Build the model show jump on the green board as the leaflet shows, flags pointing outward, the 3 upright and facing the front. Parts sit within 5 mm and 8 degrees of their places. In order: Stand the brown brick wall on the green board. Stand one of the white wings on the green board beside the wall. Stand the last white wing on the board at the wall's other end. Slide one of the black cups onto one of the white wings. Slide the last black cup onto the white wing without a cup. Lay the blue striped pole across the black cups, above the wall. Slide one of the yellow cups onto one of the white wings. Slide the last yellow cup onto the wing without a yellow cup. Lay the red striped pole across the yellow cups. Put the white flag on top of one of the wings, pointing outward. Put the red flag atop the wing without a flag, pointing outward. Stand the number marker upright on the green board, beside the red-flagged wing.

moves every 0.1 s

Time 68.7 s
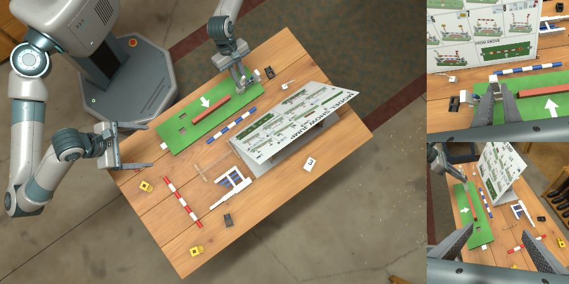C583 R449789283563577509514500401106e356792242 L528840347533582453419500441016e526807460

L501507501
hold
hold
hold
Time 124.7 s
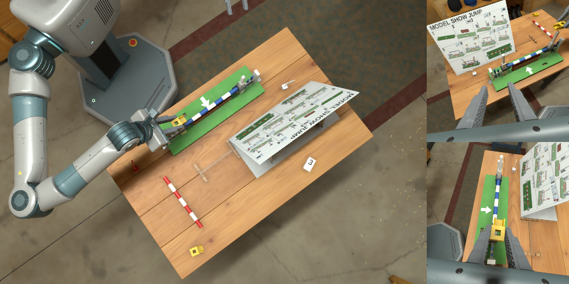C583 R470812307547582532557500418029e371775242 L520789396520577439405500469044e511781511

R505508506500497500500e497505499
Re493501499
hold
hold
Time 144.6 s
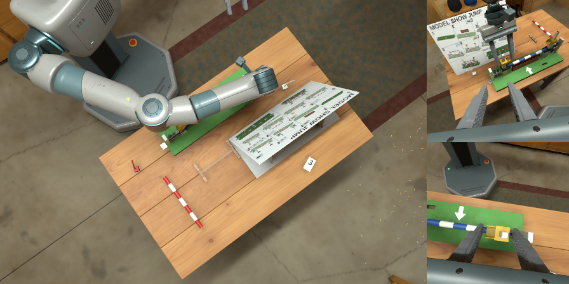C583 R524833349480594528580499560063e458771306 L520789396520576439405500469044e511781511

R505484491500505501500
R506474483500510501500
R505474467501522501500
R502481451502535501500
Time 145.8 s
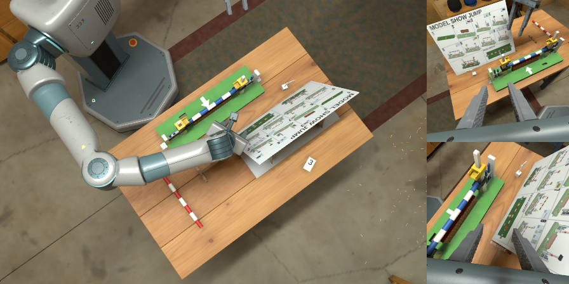C583 R519827301527590535580499440063e420767260 L520789396520576439405500469044e511781512

R472518440503551497500
R467519442502551497500
R463521444502550497500
R460523446502549496500e439496479
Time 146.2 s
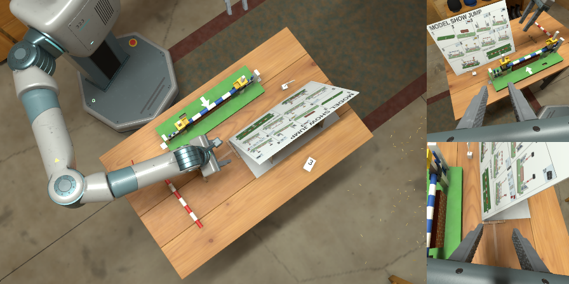C583 R508834281546588515533499405063e398765249 L520789396520576439405500469044e511781512

R457523448501548496500e445501483
R454524450500547496500e450505486
R452524451499546496500e457511489
R450525453499545496500e461513491
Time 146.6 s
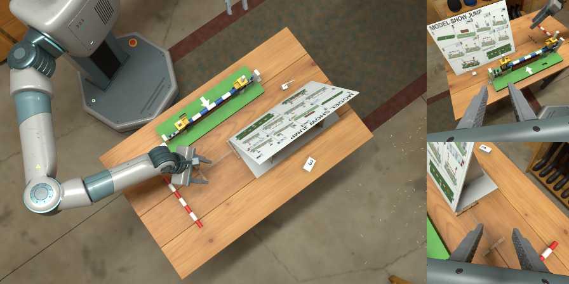C583 R493841264551585488478499402063e382766244 L520789396520576439405500469044e511781512

R450525455499543497500
R450524458499541497500
R455522464498535498500
R462519471498530498500
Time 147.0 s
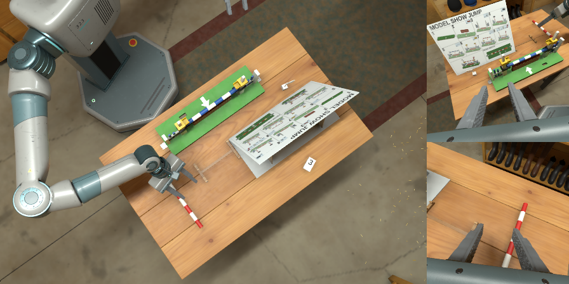C583 R476849249543583464436500423063e373772242 L520789396520576439405500469044e511781512

R472514479498522499500
R482509486499515500500e491504499
R490506492499509500500
hold
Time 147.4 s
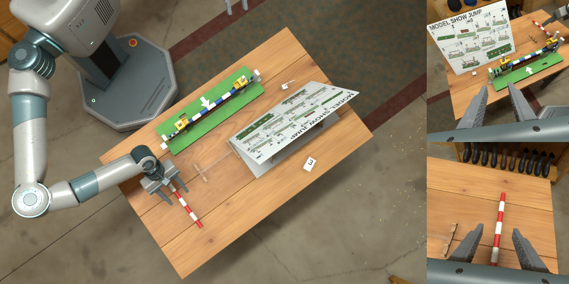C583 R468853243536582455421500438063e371774242 L520789396520577439405500469044e511781512

hold
R501501500500500501500
hold
hold
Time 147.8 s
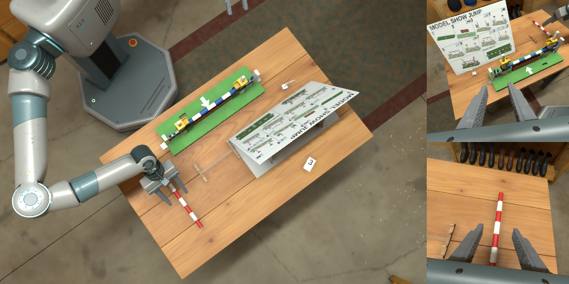C583 R467853243535582454420500439063e371774242 L520789396520577439405500469044e511781511

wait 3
R501501501
hold
hold
R501501500
hold
hold
R503507498500500500476
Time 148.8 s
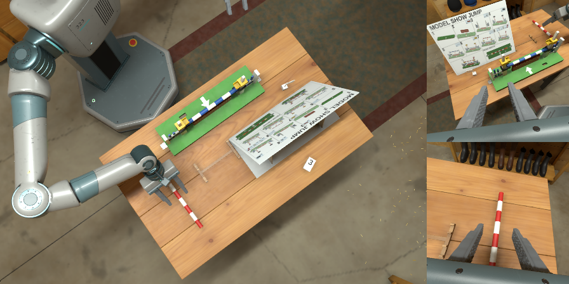C583 R467853243535582454420499439061e371774242 L520789396520577439405500469044e511781511

R505514495
R507522493
R508526491
R509528490
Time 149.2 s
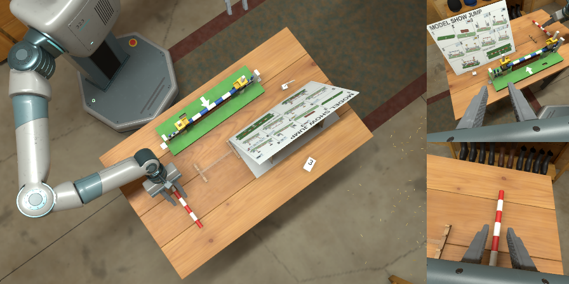C583 R469858241534582454420499439039e373777242 L520789396520577439405500469044e511781511

R509527490e502510500
R508523492
R506517494
R504511497
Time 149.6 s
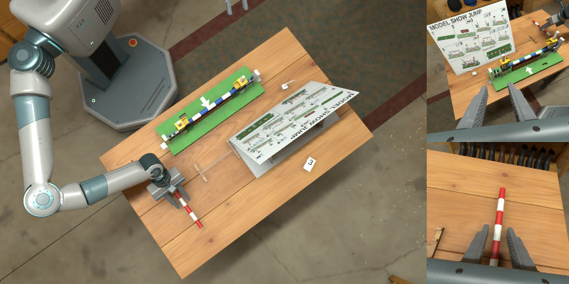C583 R471867237535582454420499439039e375780242 L520789396520576439405500469044e511781512

hold
hold
hold
R501500500501500500461
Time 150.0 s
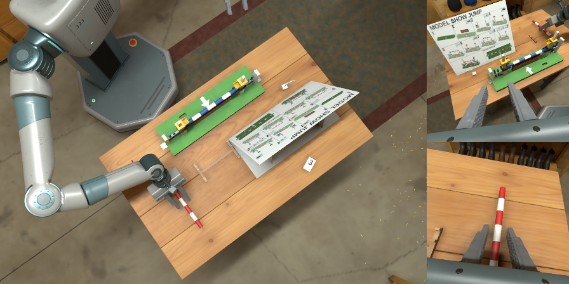C583 R471868237535582454420500439035e376781242 L520789396520577439405500469044e511781512

hold
R501501500
hold
R501500501
R501495501
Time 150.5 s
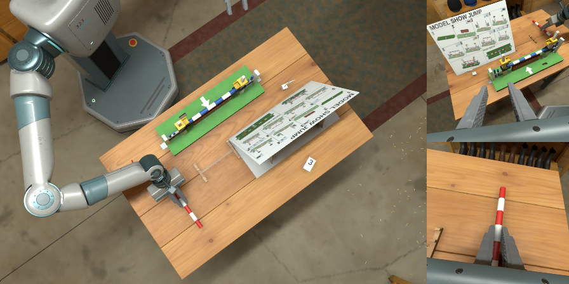C583 R471867237535582455420500439015e375781242 L520789396520577439405500469044e511781512

R501488500
R502474500
R502461500e488480499
R502447501500499500500e485474499
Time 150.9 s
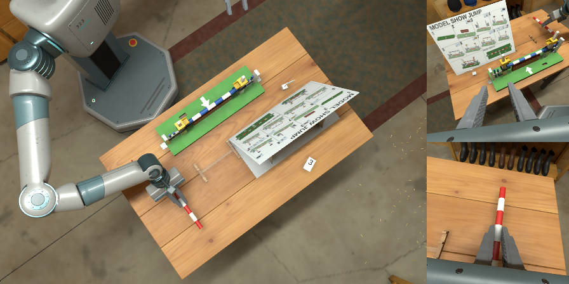C583 R471858237535582455421500439015e374778242 L520789396520577439405500469044e511781512

R501439502e485471500
R503435508499496501500e486469501
R505437515499493501500
R509441528498487502500
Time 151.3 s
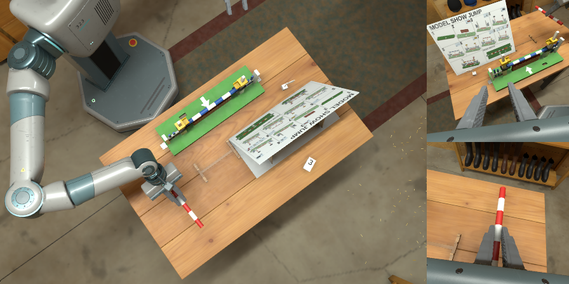C583 R472839239536582456423500436015e371767242 L520789396520577439405500469044e511781512

R511446538498483502500
R513453548497478502500e497475504
R515458554497476502500
R516463558496473502500
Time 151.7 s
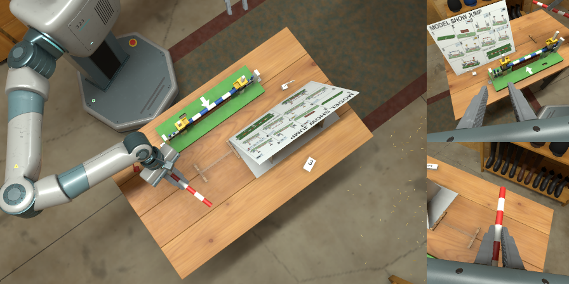C583 R475822254544581462439496421015e371758244 L520789396520576439405500469044e511781512

R517466561496473502500
R517470563496471502500e507482505
R517474565496471502500e510481506
R517479566495470501500e511483506
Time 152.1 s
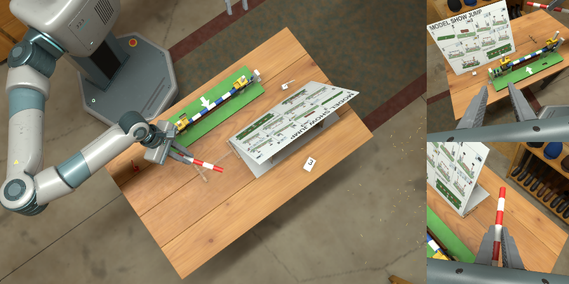C583 R480810274553581474468490406015e376751246 L520789396520577439405500469044e511781512

R517484569495469501500e516486507
R518490570495469500500e519490507
R517496571495468500500e522492508
R517502571496469500500e524496507
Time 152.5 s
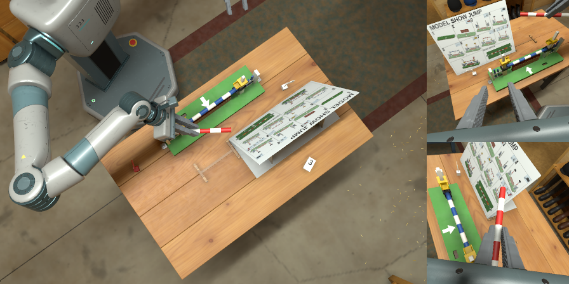C583 R486806301560580491508483402015e385746249 L520789396520577439405500469044e511781511

R516507571496468500500e527499508
R516513570496469499500e531504509
R516519567495470499500e533508509
R517529557496473498500e531516507
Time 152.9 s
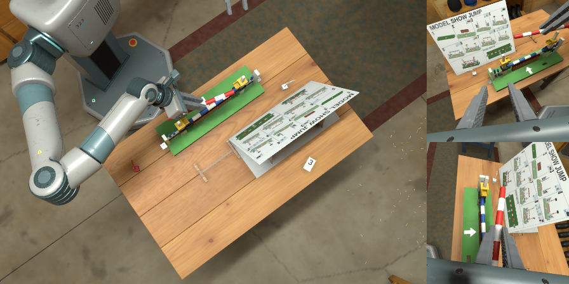C583 R491810324560579508542477412015e398746253 L520789396520577439405500469044e511781511

R518536543497477499500e527522505
R519538521498484499500e515525499
R517534502499491499500
R514524492
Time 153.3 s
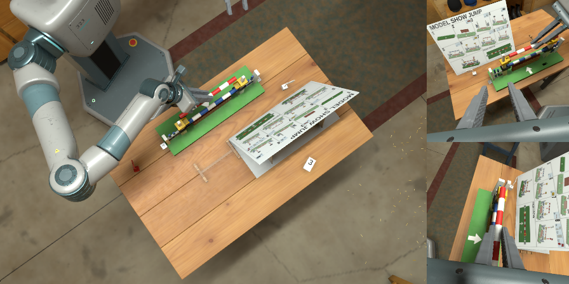C583 R497822331559579517557475422015e407753255 L520789396520577439405500469044e511781511

R510516491500499500500
R506509495
hold
hold
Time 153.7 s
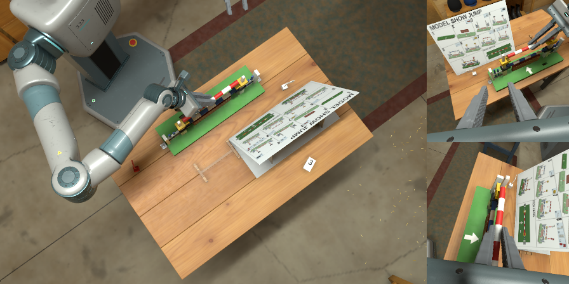C583 R498824329559579517557475422015e407757255 L520789396520576439405500469044e511781511

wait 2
R502502500
R503504500
R505506500499501500500
R504507501
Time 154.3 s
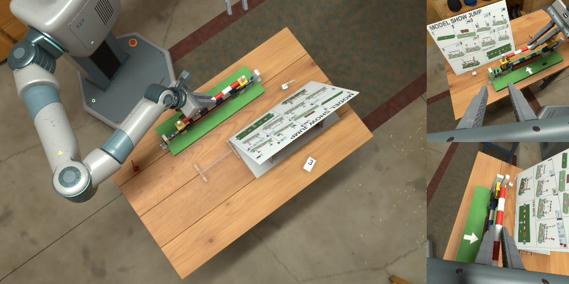C583 R499825329559579517557474422015e407757255 L520789396520577439405500469044e511781511

R503508501
R502508501
R501508500
R501508500
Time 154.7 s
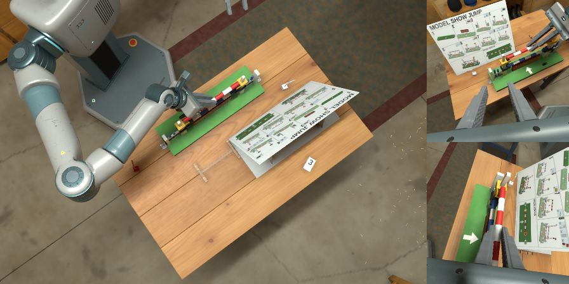C583 R499828329559579516556474422015e408759255 L520789396520577439405500469044e511781511

R502507500
R502508501
R502508501
R501508501
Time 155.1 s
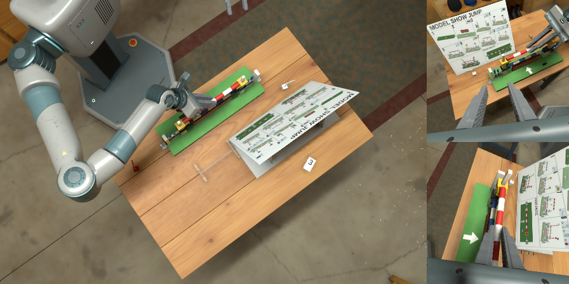C583 R499830329559579516556474422015e409761255 L520789396520576439405500469044e511781511

R501508500
hold
hold
hold
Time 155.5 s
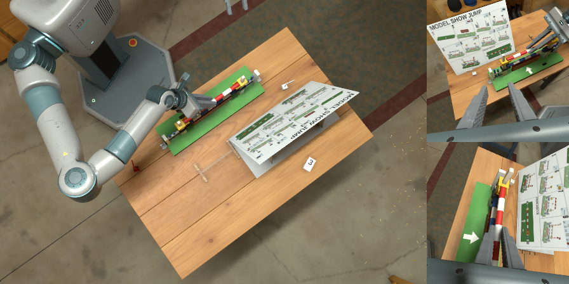C583 R499831329559579516556474422015e409762255 L520789396520576439405500469044e511781511

R502502500500500500515
hold
hold
hold
hold
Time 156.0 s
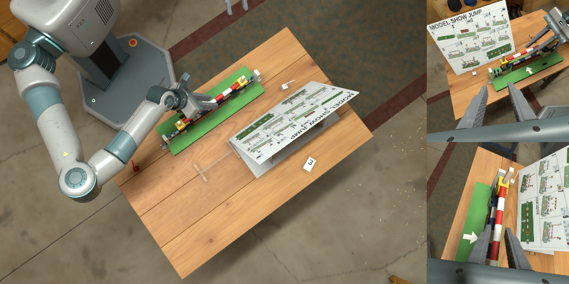C583 R499831329559579516556474422030e409762254 L520789396520577439405500469044e511781511

R499497500e492494497 L505505499
R496492499e488491495 L509510496
R490481496501501500500e480485493 L518519490499499500500
R484472492501502500500e472482491 L526527484
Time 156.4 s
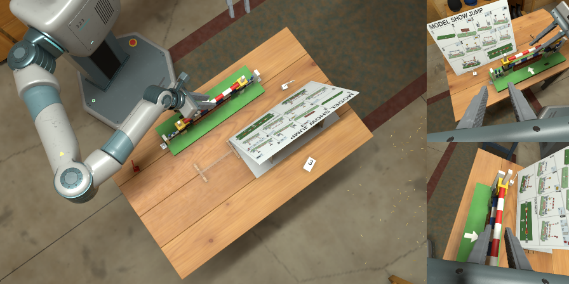C583 R497827328560579516556474421030e407760254 L523793394520576439405500468044e511782511

R476463484502504500500e459477488 L534536479498498499500
R471459478503506501500 L539543475498497499500
R467459471505508501500 L541548474498497499500
R465462467506509501500 L542550474498497499500
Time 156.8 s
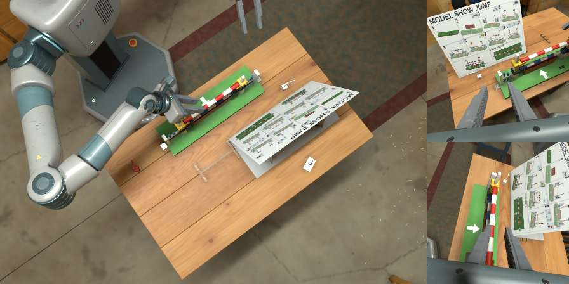C583 R487814321561578515550477416030e394752250 L535807386522575438406499466044e514789507

R464465465507510501500e431493486 L542551474498497499500
R464467463507511501500e428495488 L541552475498497499500
R463469462507512502500 L540553475498497498500
R462471461507512501500 L539555476498498498500
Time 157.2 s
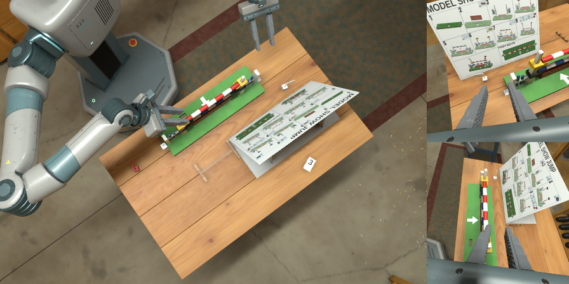C583 R474802308562578513539485409030e372750246 L548824377525573437407500463044e516798501

R461474461507512501500 L538556477498498499500
R461477460507513501500 L537556477498498499500
R461480460507512501500e432516502 L536554478498497499500
R463482461507512501500 L534552480
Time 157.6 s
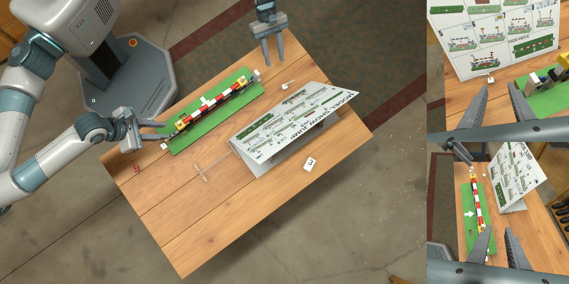C583 R462795296563577511527492404030e350754245 L559840370526572436408499462044e517808493

R468486466506510501500 L529546483499498499500
R473489473505509501500 L524539486499498499500e502516481
R482493480504506501500 L518528490
R489496487503504501500 L513519494
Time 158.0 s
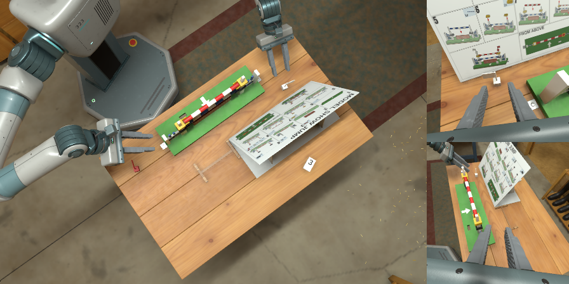C583 R451790285564576510516499401030e336758246 L568854365528571436408500460044e517815487

R495498493 L507511497
R499500497500501500500 L504506498
hold
hold
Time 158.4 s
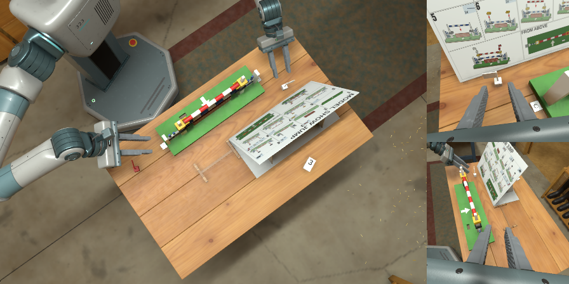C583 R450789283564576509515500401030e333759246 L569855364529571436409500460044e517816486

hold
L504506496
L505511491499500500500
L508518485
L509521482
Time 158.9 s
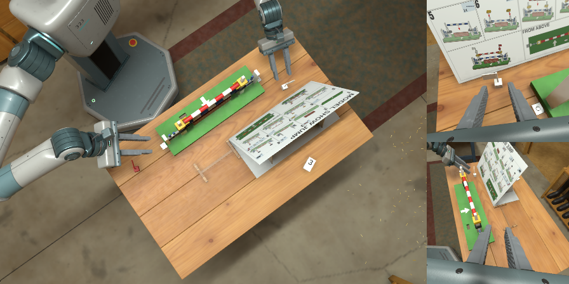C583 R450789283564576509515500401030e333760246 L570857362529571435409500459044e518817483

L510523480
L509522481
R501500501 L508519484
L506514489
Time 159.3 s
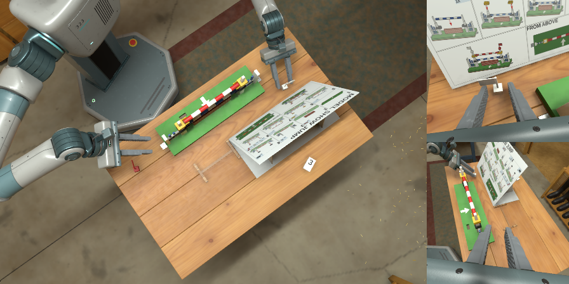C583 R450789283564576509515500401030e333759246 L572865355528570435408500460044e518821476

L505509494
hold
hold
hold
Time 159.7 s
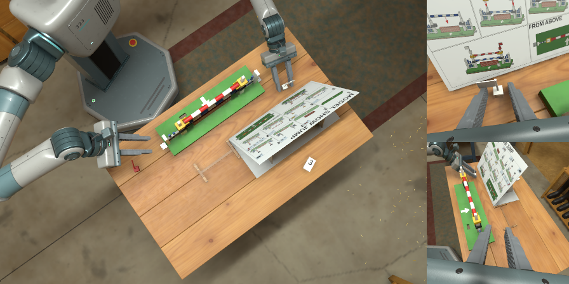C583 R450789283564576509515500401030e333759246 L573867353529570435409500460044e518822474

L501502501500500500460
L501502501500500500460
L501502501500500500470
hold
L502501500
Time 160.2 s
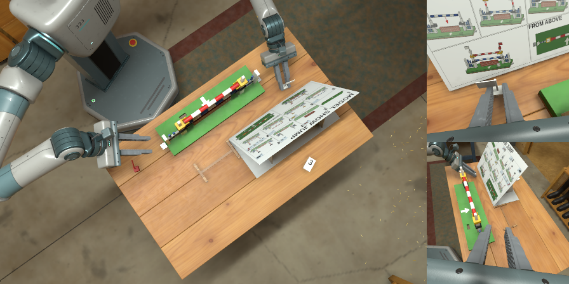C583 R450789283564576509515500401030e333759246 L573867353529570435409500459019e518822474

L501496500
L500489500
L496475500500499500500
L492462499
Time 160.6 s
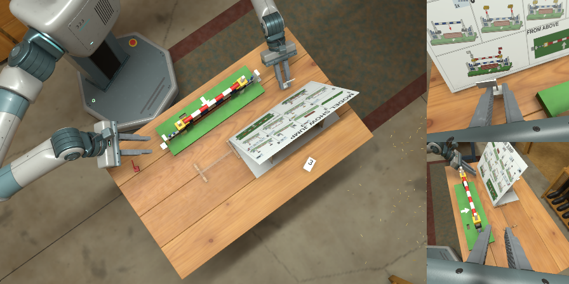C583 R450789283564576509515500401030e333759246 L572861353529570435409500459019e519821475

L482450498500497501500
L474445497500496501500
L466444496500495501500e509477499
L462445496500495500500
